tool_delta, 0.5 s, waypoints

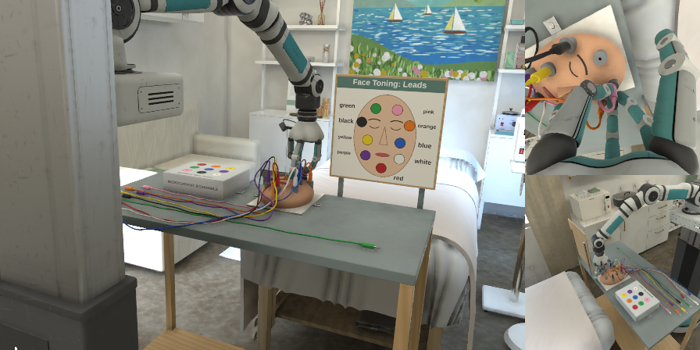R 139 340 1389, 0 100 0, 98 0 -17, 5, tips 0 -10 145, 90 -29 144, 6 10 146, -6 8 146, -90 -29 144. Base. Camera 430, 1 25 97, 100 -3 0

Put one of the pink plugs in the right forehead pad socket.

R496497522500500500513t500528477i499501500m484476479r516478480l501500500 B500500500
